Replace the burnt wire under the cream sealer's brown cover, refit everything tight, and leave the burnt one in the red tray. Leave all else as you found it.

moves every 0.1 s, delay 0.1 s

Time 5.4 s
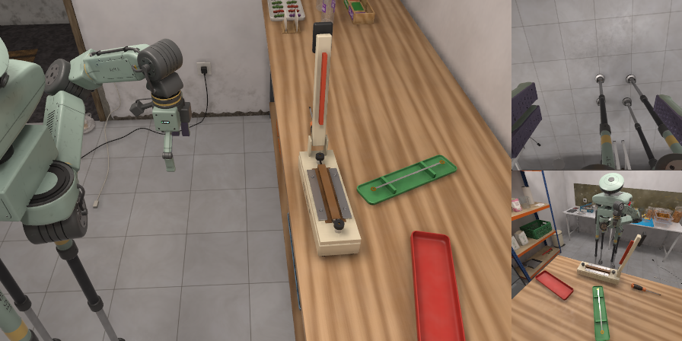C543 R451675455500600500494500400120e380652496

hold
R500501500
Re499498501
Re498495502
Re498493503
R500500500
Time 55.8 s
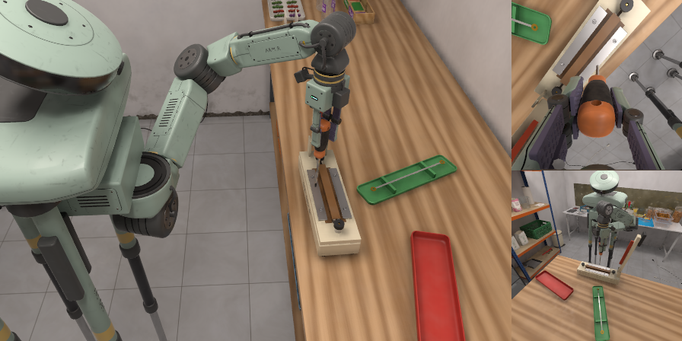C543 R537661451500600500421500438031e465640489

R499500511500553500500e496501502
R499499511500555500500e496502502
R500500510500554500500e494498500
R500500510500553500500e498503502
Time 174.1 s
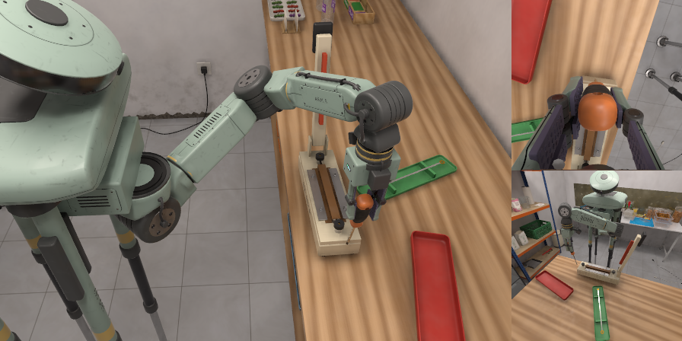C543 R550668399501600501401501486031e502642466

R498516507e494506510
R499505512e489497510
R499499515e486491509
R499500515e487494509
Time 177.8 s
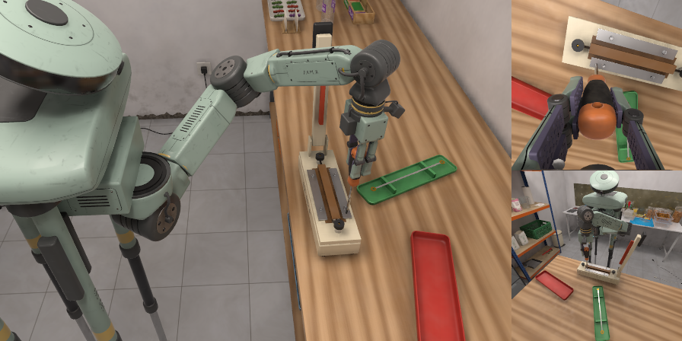C543 R554666432500600501469499595031e487643479

R501494509499500500500
R501498508
hold
hold
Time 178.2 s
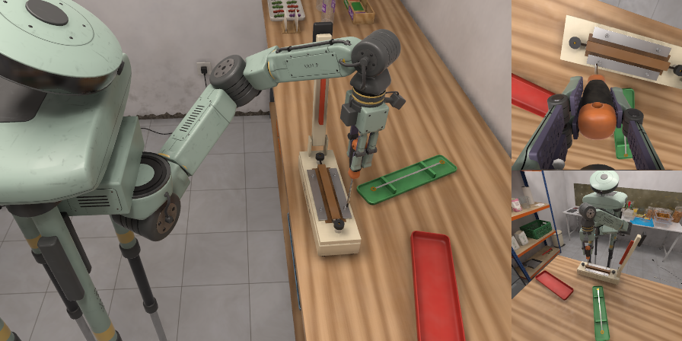C543 R554663435500600500469500595031e487642479

hold
R498501503
R497503506
R498503505e495500503
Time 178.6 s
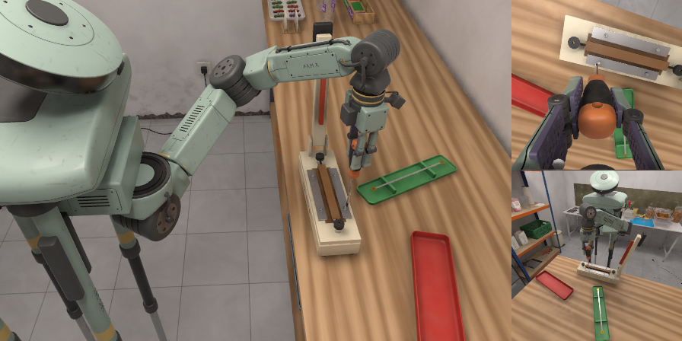C543 R554663435500600500469500595031e487642480

R500504502e496498502
R500505500e497497501
R500506500500496500500e495496501
R499504500500476500500e492490499
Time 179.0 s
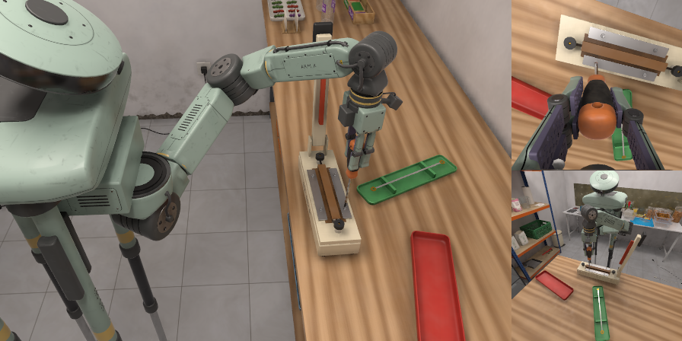C543 R553665436500600500469500595031e485642481

R499502500500455500500e489484498
R500502500500445501500
R500502499500443501500e489481494
R500502499500442500500e491487496
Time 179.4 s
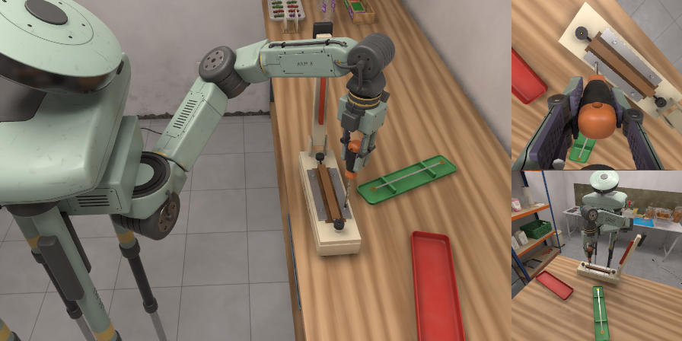C543 R553665437500600500423500564031e481637480

R500502499500443500500e498498500
R500502499500443500500e501502501
R501502499500442500500e499500500
R501502499500443500500e500501500
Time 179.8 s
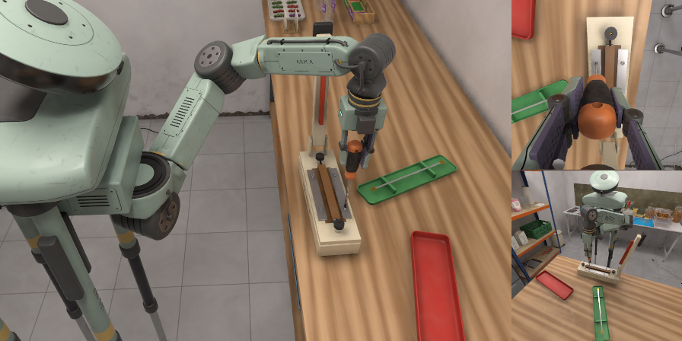C543 R553665436500600500401500484031e479633479

R501502499500444499500e501502501
R501502500500442499500e501503502
R501502500500442499500e501503502
R502502500500442499500
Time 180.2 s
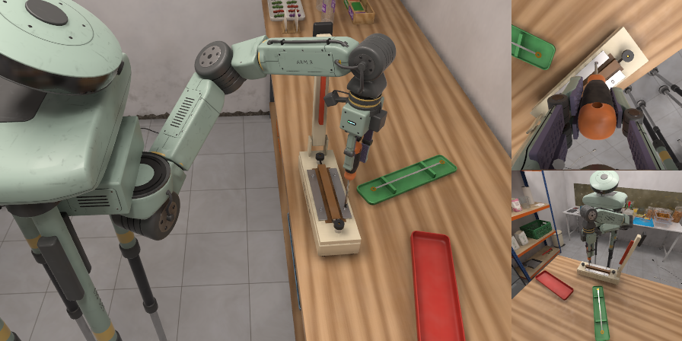C543 R553665436500600500447500415031e479633479

R502502500500442500500e500501500
R502502500500443499500e500501500
R501502500501442499500e500501501
R501502501500444499500e500501501
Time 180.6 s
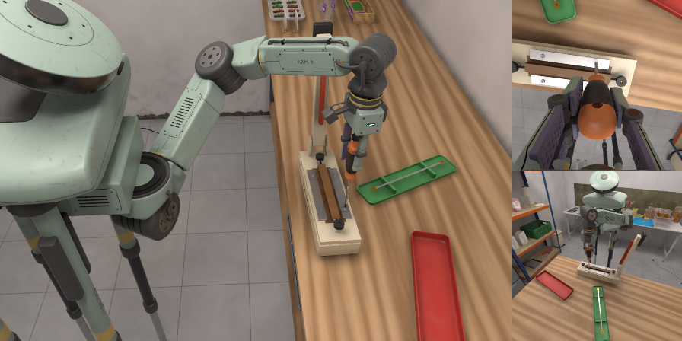C543 R553665436500600500531500405031e479633479

R502502501500444500500e499500500
R502502501500444500500e501501500
R501502501501443500500e501501501
R501502501501442500500e500502501
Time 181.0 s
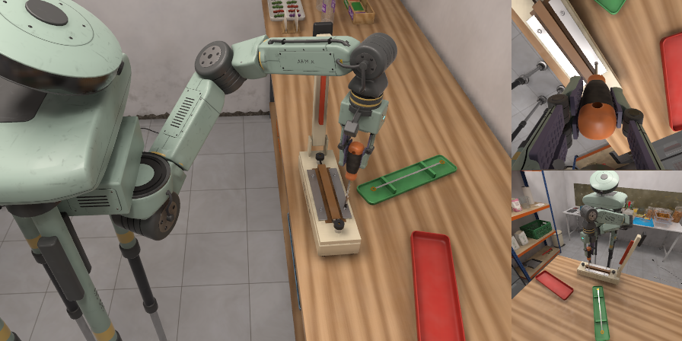C543 R553665436500600499592500460031e479633479

R501502501501448500500
R500502501501468500500
R500502501501488499500
hold
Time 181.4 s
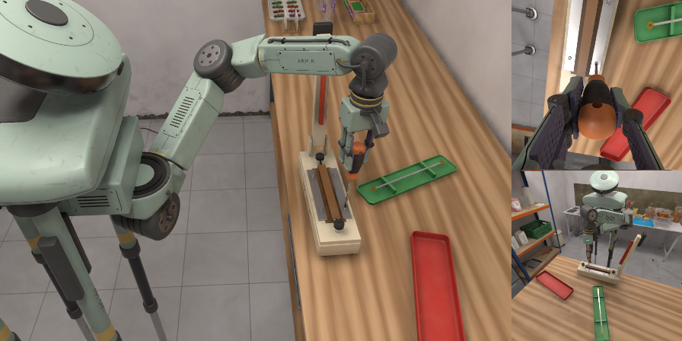C543 R554665436500600500596500529031e479632478

hold
R501498501
R501494501501504500500
R500494500501524500500
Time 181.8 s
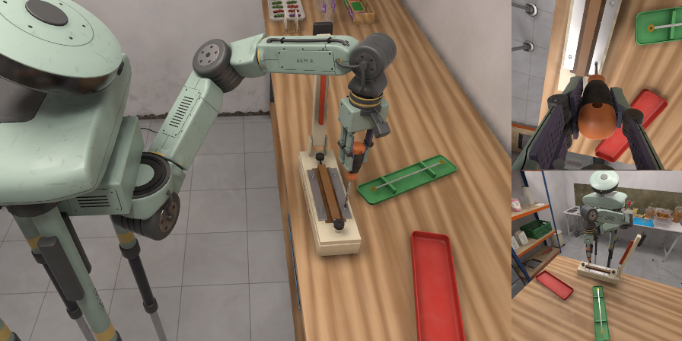C543 R554665436500600499595500530031e479632478

R499497499501545500500e510514504
R500499499500555500500
R500500499500555500500e511518504
R500500499500556500500
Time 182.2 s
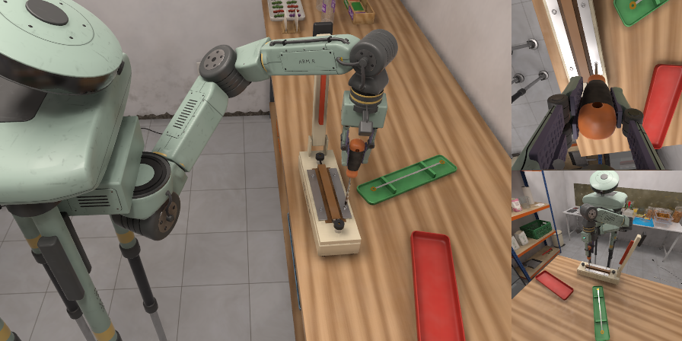C543 R553663436500600500597500476031e482637479

R499500500500556500500e504506501
R499500500500557501500e500500500
R499499500500557500500e498496499
R500500500500556500500e501501500
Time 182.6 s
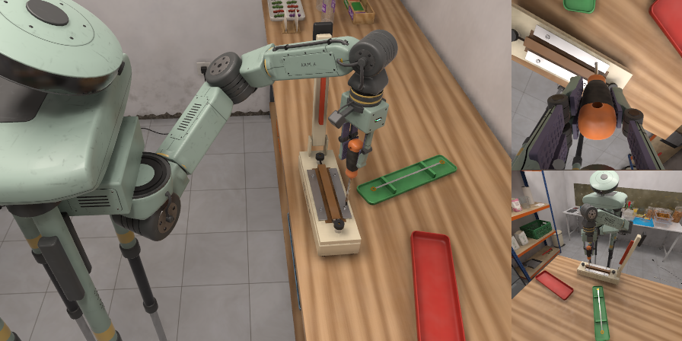C543 R553663436500600500535500406031e484641480

R500500500501556500500e500500500
R500500500500556500500e499498500
R499499500500557500500e499498500
R499499501500556500500e500501501
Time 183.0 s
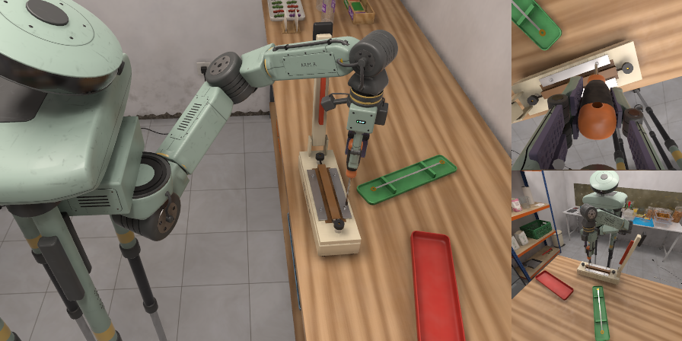C543 R553663436500600500462500407031e484641480

R499500501500557500500e500502501
R500500500500557500500e498498500
R500500500500556500500e500500500
R500499501500556500500e500500500
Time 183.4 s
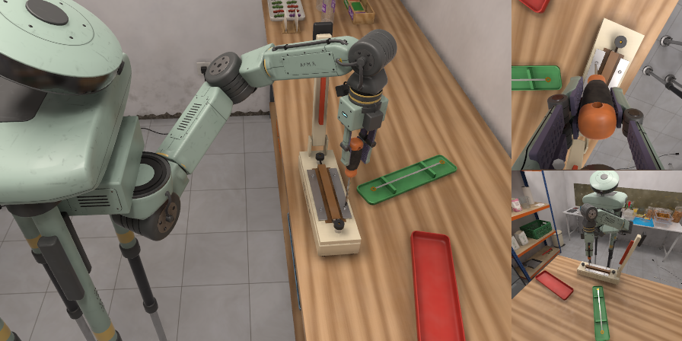C543 R553663436500600500405500468031e484641480

R500500501500556500500e501502500
R500500501500556500500e498498500
R501500500500556500500e501501500
R501499500500556500500e500498499
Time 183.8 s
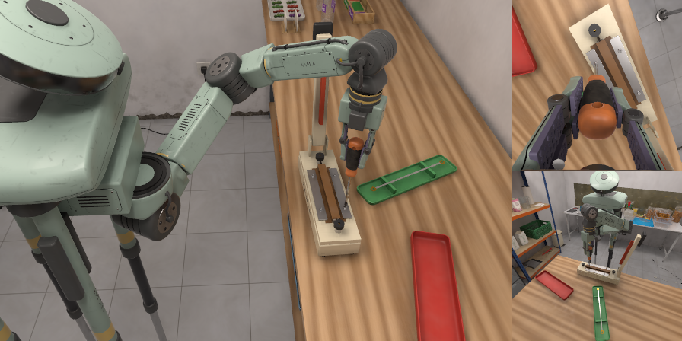C543 R553663436500600500414500551031e484641480

R501501500500552500500e501504501
R500504500500532499500
R500508500500508500500
R500506500500478500500e495495501
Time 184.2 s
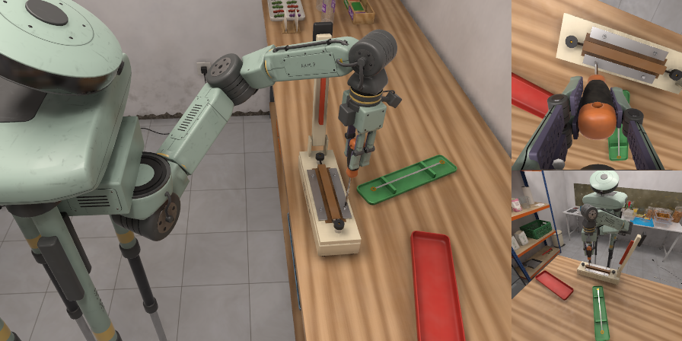C543 R553664436500600500467500594031e485643481

R500502500500455500500e489484498
R499502500500445500500
R499502500500444500500
R500502500500443500500
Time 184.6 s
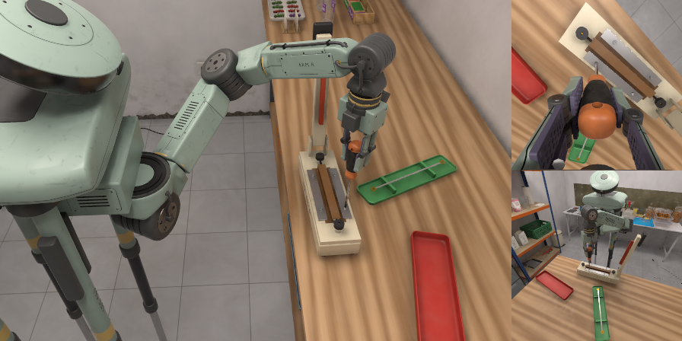C543 R553665436500600500423500564031e482638480

R500502500500443500500
R500502499500443500500e496492498
R500502499500443500500e499499500
R501502500500444500500
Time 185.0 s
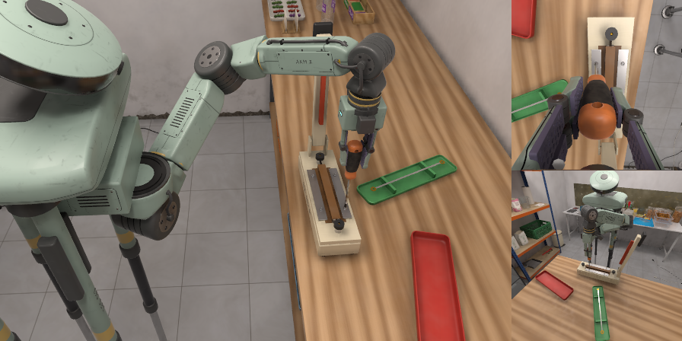C543 R553665436500600500401500483031e479633479

R501502500500444500500e501501500
R501502500500442500500e503505502
R501502500500442500500e501502501
R501502500500443500500e501502501
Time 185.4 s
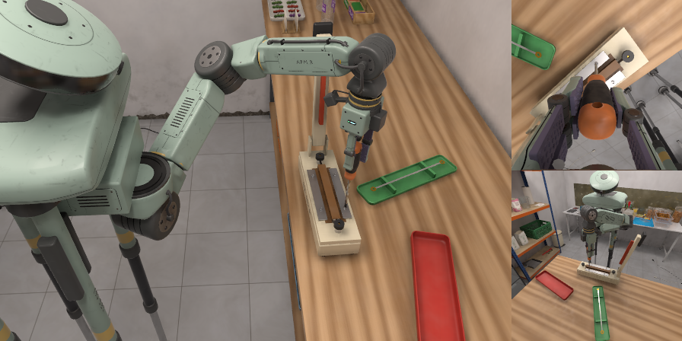C543 R553665436500600500448500415031e479633479

R501502500501443499500
R501502500501442500500e500501500
R501502500500442500500e501503501
R502502501500442500500e500502501
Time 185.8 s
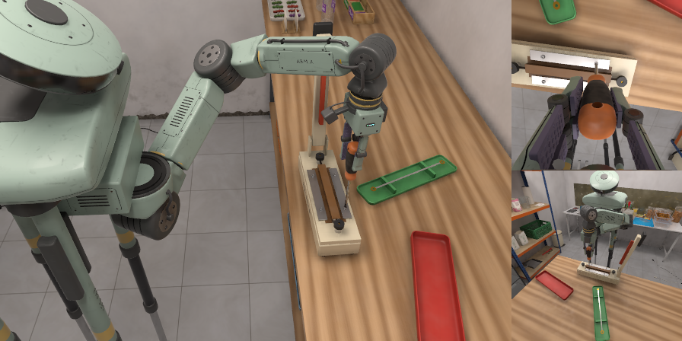C543 R553665436500600500530500405031e479633479

R501502501500443500500e500501501
R501502501501443500500e499499500
R501502501501444500500e498497499
R501502501500443500500e500502501
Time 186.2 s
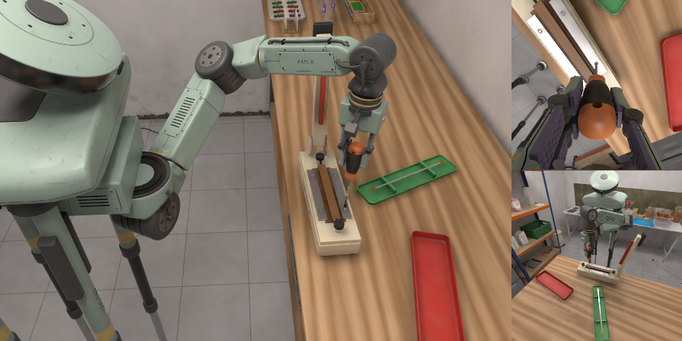C543 R553665436500600500592500460031e479633479

R501502501500446500500
R501502501501466500500
R500502501501487500500
hold
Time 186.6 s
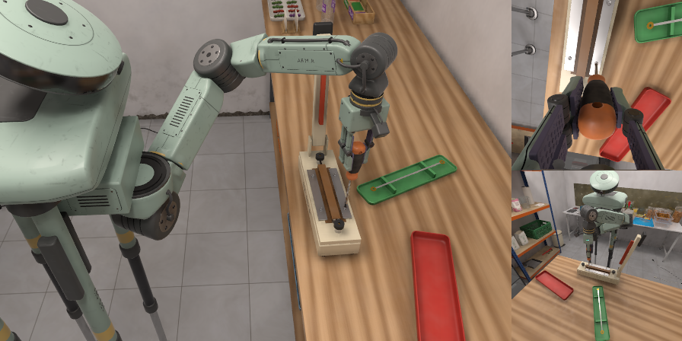C543 R554665436500600500596501530031e479631478

hold
R500500500
R500498500
R500496500
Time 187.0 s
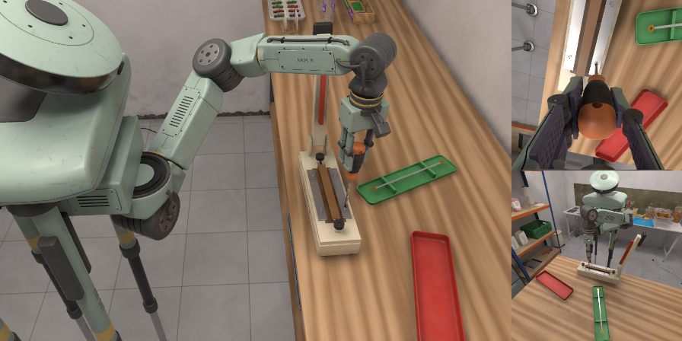C543 R554665436500600500595500531031e478631478

R500494501500501499500
R500492502501509500500
R500492504501519500500
R500495506500532500500
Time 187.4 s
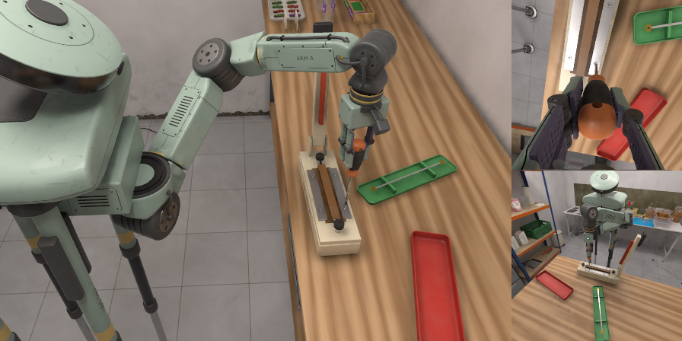C543 R554663437500600500597500526031e479631478

R499498510500543500500
R499500511500549500500e506518508
R499501511500552501500e506516506
R499500510500554501500e505514505
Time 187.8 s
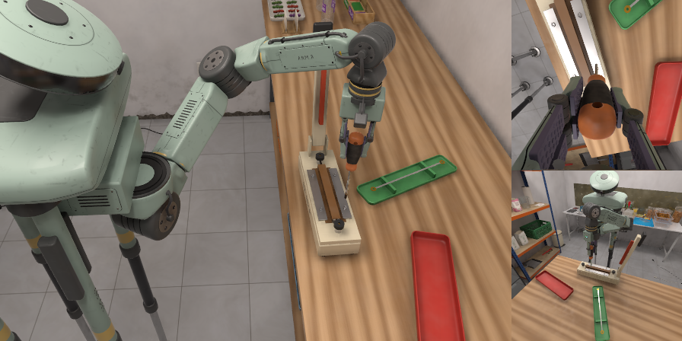C543 R553661440501600500594500467031e481638480

R499500511500554500500e501509504
R499500511500554500500e496502503
R499500511501553500500e496499502
R499499511501554500500e495500503
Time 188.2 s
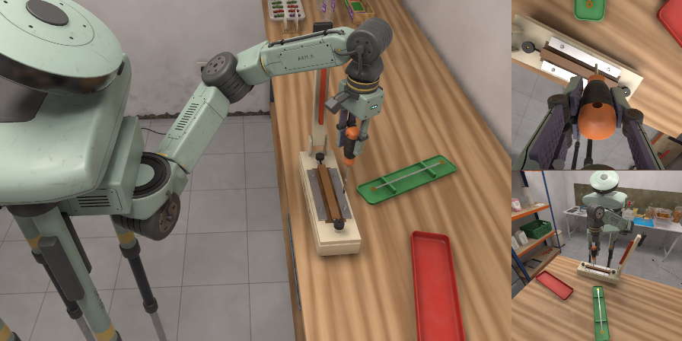C543 R553662446500600500532500405031e481642483

R499500511500554500500e495500503
R499500511500553500500e495499502
R499500511500554500500e495499502
R499499511500554500500e495499502
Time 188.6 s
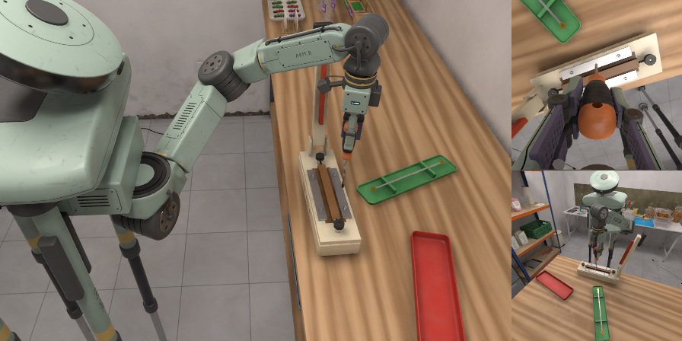C543 R553662450500600500462500407031e480642484

R499500511500554500500e495498502
R499500511501555500500e496499502
R499499511501555500500e496500502
R499499512500555500500e496500502
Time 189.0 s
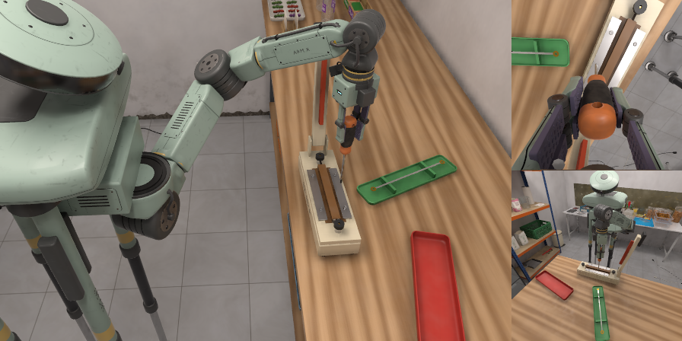C543 R552662455500600500403500474031e477642485

R499500512500553500500e496499502
R499500511500554500500e496499502
R499500510500554500500e496498501
R500500510500551500500e496500501
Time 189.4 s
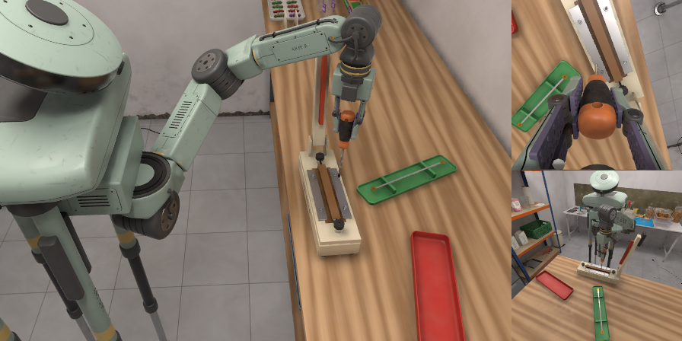C543 R552661460500600500410500544031e476641486

R500500510501546500500e496502502
R499502508501537500500e498502502
R499504505500526500500e498503503
R500503502500513500500e499503502
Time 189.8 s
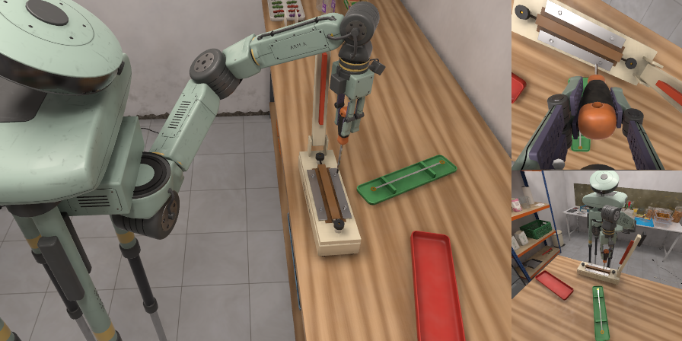C543 R552662464500600501458500591031e474642486

hold
R500500500
hold
hold
R498502503499500500500
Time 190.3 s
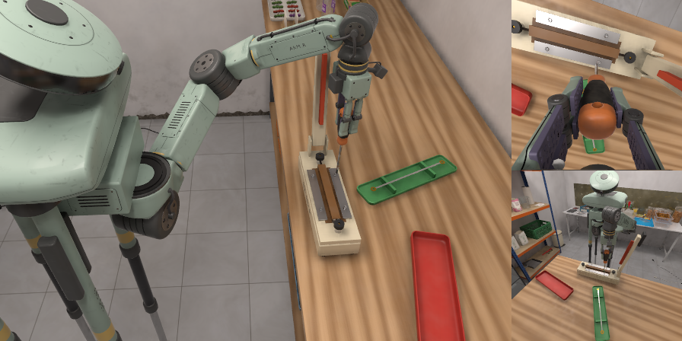C543 R552663465500600501468499595031e474643487

R497504505
R498504504
R500503502
R500505500e497498500
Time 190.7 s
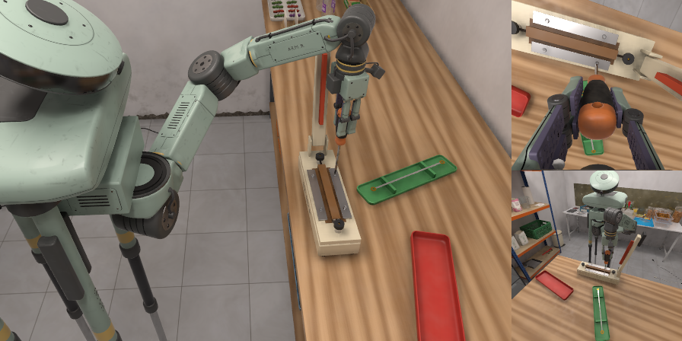C543 R551664466500600500469500595031e473644488

R500506500500496500500e493491499
R499504500500476500500e490485497
R500503499500456501500e491483495
R500503499500446501500
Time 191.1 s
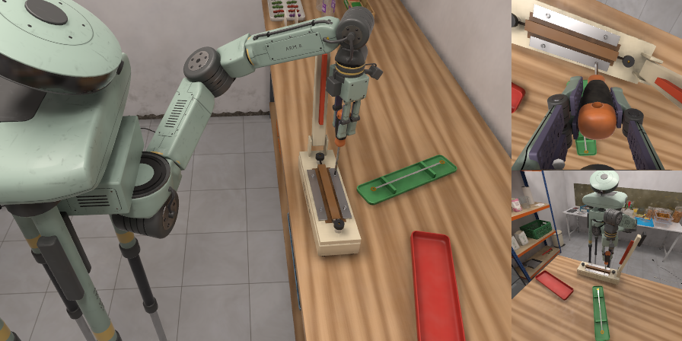C543 R551665466501600500454500589031e470640487

R500503499499444501500
R500503499499442500500
R501503499499443501500e498496498
R501503499499443501500e501502500
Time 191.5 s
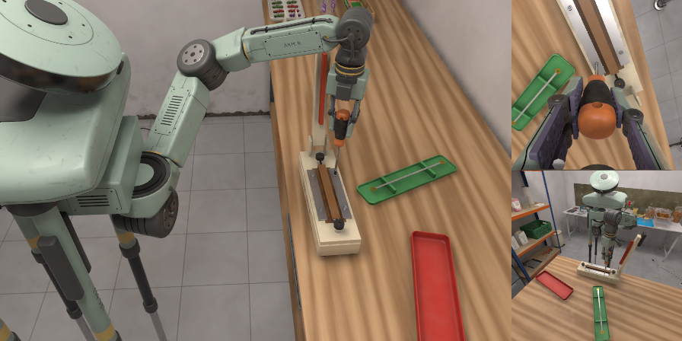C543 R551665466500600500403500526031e468635485

R501503499499444500500
R501503499499443500500e500502501
R501502499500443500500
R501502499500444500500e501502501
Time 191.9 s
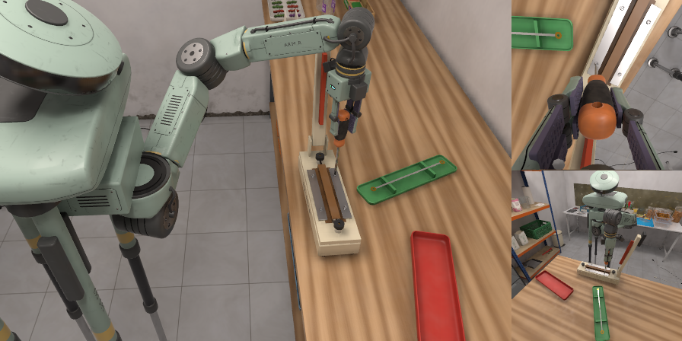C543 R551666466500600500418500443031e468634485

R501502499500444500500e502507503
R501502500499443500500
R501502500499443500500e500502501
R501502500500443500500e499503502
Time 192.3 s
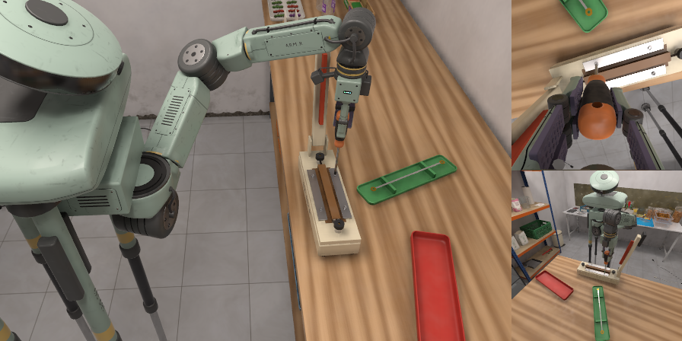C543 R551666466499600500488500401031e468634485

R501502500500443500500e501502501
R501502500500443500500
R501502500500443500500e500501501
R501502501500442500500
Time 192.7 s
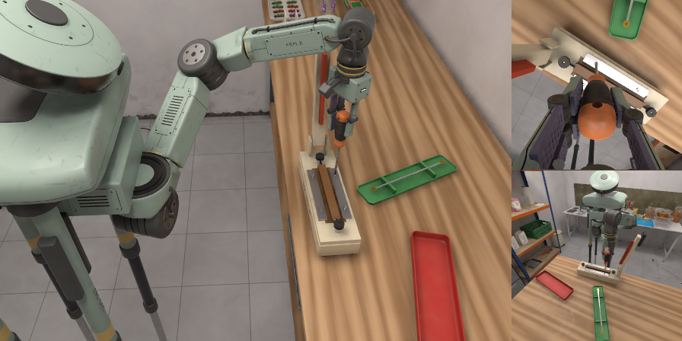C543 R551666466500600500575500434031e468634485

R501502501500444500500e500502501
R500502501500443500500e499502501
R500502500500447500500e501506503
R500502500501467500500
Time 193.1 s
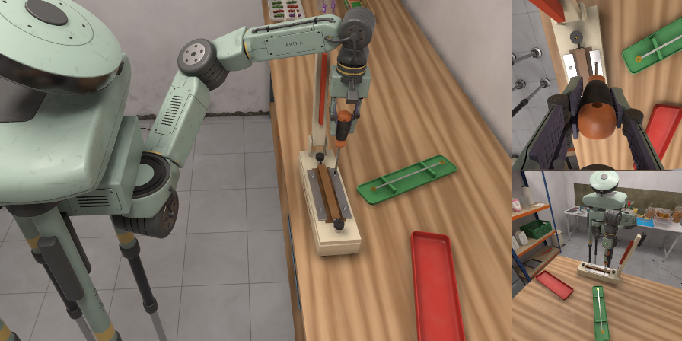C543 R551666466500600499600500502031e468634485

R501502500500488500500e502505502
R501502501500498500500
hold
R500502500
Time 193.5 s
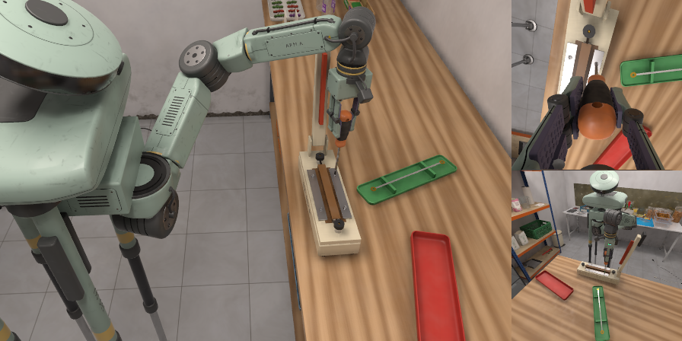C543 R551666466500600499595500531031e469636485

R500498500
R500495500500504500500
R501494500500524500500
R501496499500545500500e507511503
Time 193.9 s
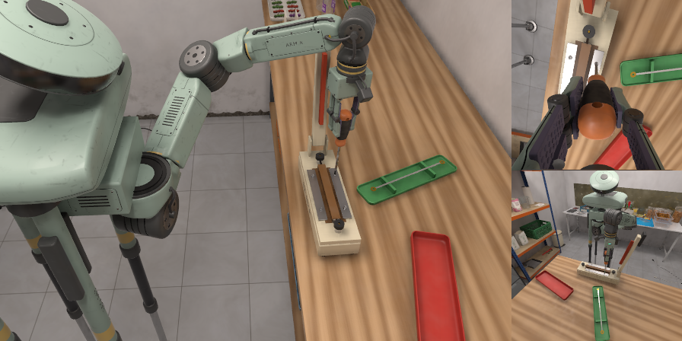C543 R551665466500600499596500529031e469636485

R500499499500555500500e507513504
R500500499500556500500
R500500500500556500500e503505501
R500500500500556500500e499499500
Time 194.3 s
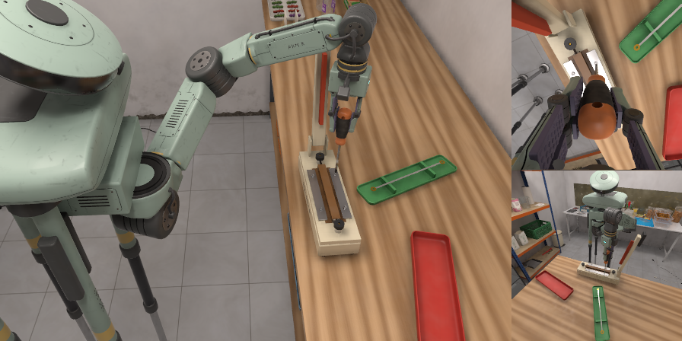C543 R552664466500600499584500447031e473642487

R499499500500557499500e499499500
R499500499500556499500e499501501
R499500500500557500500e501502501
R500500500501556500500e500497499
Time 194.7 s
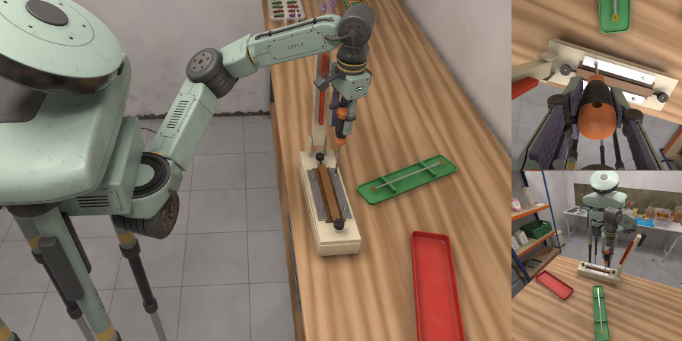C543 R551664466500600499525499403031e472642487

R500500500500557500500e500501500
R499499500500556500500e499499500
R499500500500556500500e499500500
R499500500500556500500e497497499
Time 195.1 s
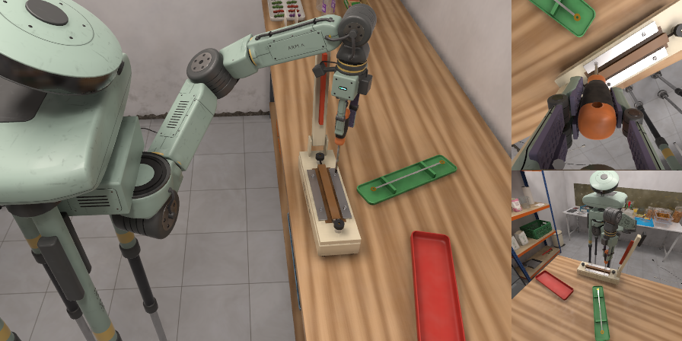C543 R551664466500600500435500424031e472642487

R500500500500557500500e500500500
R500499501500557500500e500499500
R500500500500557500500e499499500
R500500501500556499500e500502501
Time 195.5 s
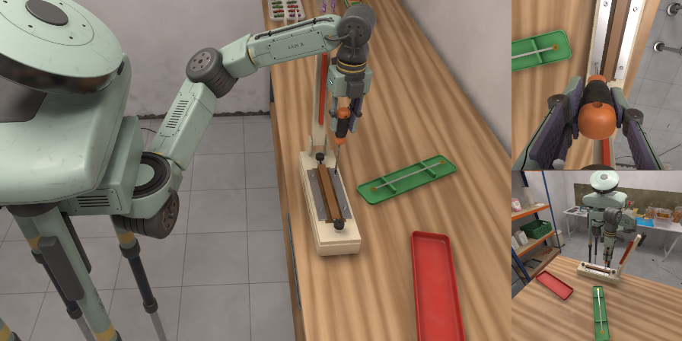C543 R551664466500600500400500500031e472641487

R500500501500556499500e499501501
R500500501500557500500e501503501
R500499500500557500500e500498499
R500500500500552500500e500500500
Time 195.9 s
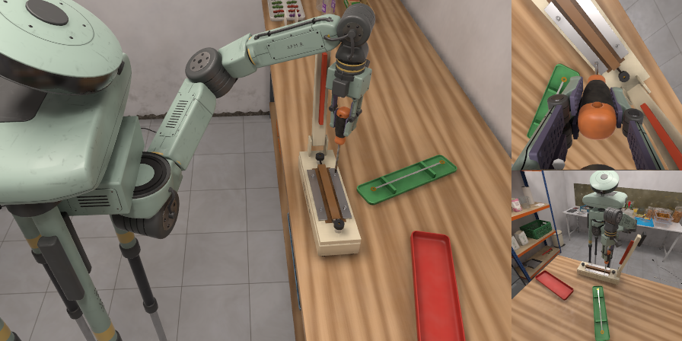C543 R551664466500600500434500575031e472642487

R500504500500533500500
R500508500500508500500
R500506500500478500500e495496500
R500502500500455500500e492488497
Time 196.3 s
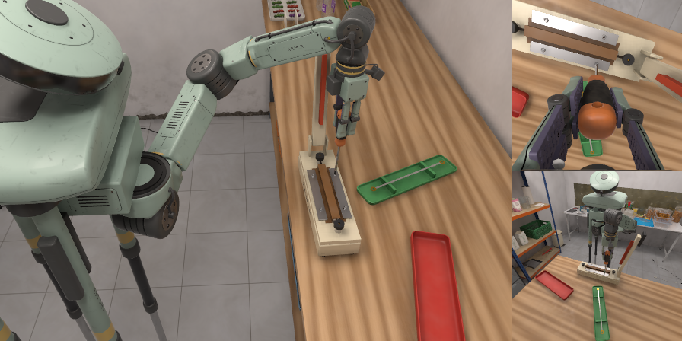C543 R551666466500600500466500594031e472643488

R500502499500445501500
R500502499500444501500
R500502499500443500500
R500502499499442500500e492486495
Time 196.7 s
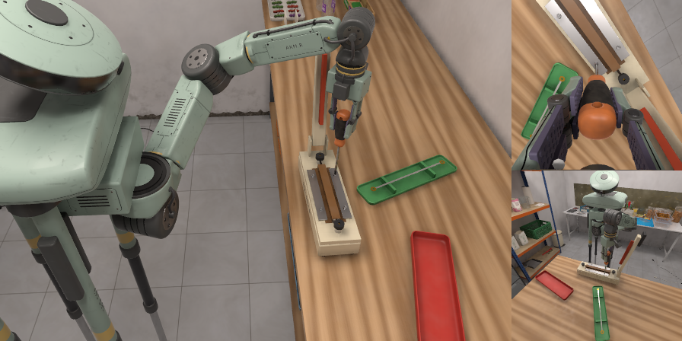C543 R551666466500600500411500546031e470638486

R500502499499443500500e496492497
R501502499500442500500
R501502500500444500500e502503502
R501502500499444500500
